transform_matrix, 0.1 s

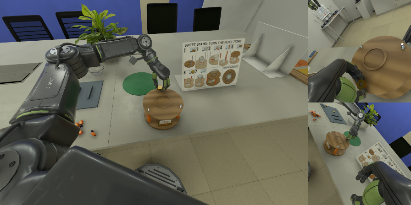R 423 -319 345, -2 -2 -100, 51 86 -3, 36, tips 15 21 125, 23 72 125, 6 73 125, -10 40 66, -22 39 60. L 504 142 128, 0 0 -100, 21 98 0, 19, tips 16 -29 124, 24 -64 125, 6 -64 125, -10 -43 56, -22 -42 51. Base. Head 20 50. Camera 94 26 510, 60 22 -77, 34 -94 0
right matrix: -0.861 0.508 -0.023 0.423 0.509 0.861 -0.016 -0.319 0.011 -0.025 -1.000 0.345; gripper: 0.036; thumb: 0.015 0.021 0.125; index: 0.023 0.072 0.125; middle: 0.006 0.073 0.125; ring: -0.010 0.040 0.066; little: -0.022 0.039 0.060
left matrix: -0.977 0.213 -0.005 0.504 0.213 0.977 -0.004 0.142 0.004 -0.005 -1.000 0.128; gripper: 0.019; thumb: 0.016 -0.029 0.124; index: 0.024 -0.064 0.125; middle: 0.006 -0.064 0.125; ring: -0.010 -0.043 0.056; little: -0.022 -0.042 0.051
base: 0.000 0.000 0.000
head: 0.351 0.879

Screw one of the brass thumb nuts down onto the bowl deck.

right matrix: -0.861 0.508 -0.023 0.423 0.509 0.861 -0.016 -0.319 0.012 -0.026 -1.000 0.345; ring: -0.010 0.040 0.065; little: -0.021 0.039 0.060
left matrix: -0.788 0.616 -0.006 0.506 0.616 0.787 -0.010 0.141 -0.001 -0.011 -1.000 0.128; gripper: 0.004; thumb: 0.016 -0.042 0.121; index: 0.023 -0.056 0.123; middle: 0.006 -0.058 0.123; little: -0.021 -0.042 0.051
